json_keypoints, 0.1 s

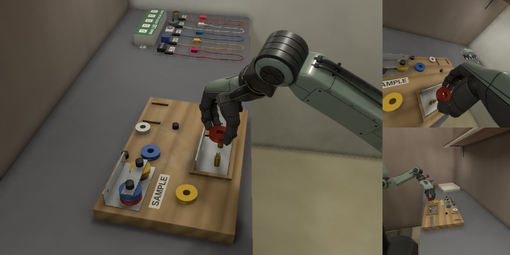R 500 -202 145, -1 0 -100, 51 -86 0, 41, tips 20 27 149, 31 87 150, 8 87 150, -14 51 67. Base. Camera 543 410 633, 3 -78 -62, -100 -6 3
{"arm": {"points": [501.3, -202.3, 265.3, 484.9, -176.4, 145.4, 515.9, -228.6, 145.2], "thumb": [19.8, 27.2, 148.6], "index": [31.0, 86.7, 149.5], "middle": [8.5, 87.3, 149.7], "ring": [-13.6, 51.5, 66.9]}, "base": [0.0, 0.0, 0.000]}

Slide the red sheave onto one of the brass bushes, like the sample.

{"arm": {"points": [503.3, -198.6, 238.1, 487.8, -179.2, 118.4, 511.3, -218.8, 117.8], "thumb": [19.9, 36.2, 146.3], "index": [30.6, 82.9, 148.9], "middle": [8.3, 81.8, 148.5], "ring": [-13.6, 51.5, 66.8]}, "base": [-0.1, 0.0, 0.000]}
